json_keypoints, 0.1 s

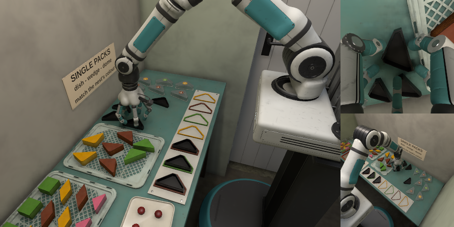R 626 77 42, 0 0 -100, 95 31 0, 68, tips 0 -42 146, 40 -13 147, 25 33 146, -25 34 147, -40 -13 147. Base. Camera 234 736 662, 26 -74 -62, -94 -33 0
{"arm": {"points": [626.2, 76.8, 162.4, 584.5, 63.5, 42.4, 667.8, 90.2, 42.4], "thumb": [0.0, -41.6, 146.3], "index": [39.7, -12.5, 146.5], "middle": [24.8, 33.5, 146.4], "ring": [-24.6, 34.0, 146.5], "little": [-39.5, -13.1, 146.7]}, "base": [0.0, 0.0, 0.000]}

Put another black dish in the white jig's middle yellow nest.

{"arm": {"points": [626.5, 76.4, 146.3, 584.9, 63.1, 26.3, 668.1, 89.8, 26.3], "thumb": [0.0, -41.3, 146.3], "index": [40.1, -12.5, 146.6], "middle": [25.1, 33.7, 146.5], "ring": [-25.1, 33.6, 146.6], "little": [-39.8, -13.3, 146.8]}, "base": [0.0, -0.1, 0.000]}
